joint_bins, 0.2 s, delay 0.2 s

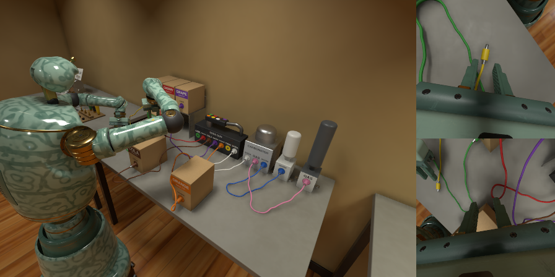R joints 114 35 -82 103 126 -96 39, 537 -76 237, 19 31 -93, 86 -51 1, 29. L joints 89 44 -84 105 140 -102 -51, 429 140 66, -39 -30 -87, -62 78 1, 28. Torso joints 220. Base. Camera -135 -931 732, 70 50 -51, 60 -80 4

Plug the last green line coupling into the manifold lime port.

128 128 128 128 128 128 128 68 121 126 127 130 118 134 127 66 128 128 128 128
